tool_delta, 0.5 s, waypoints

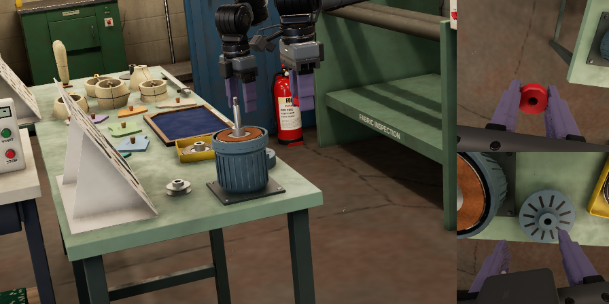R -16 472 1802, 0 100 0, -53 0 85, 64. L 106 389 1457, -1 100 0, -26 0 97, 32. Base. Camera 644, -3 31 95, 99 11 0

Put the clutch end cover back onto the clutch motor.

R477529591500500500500 L500500500500500500468 B500500500
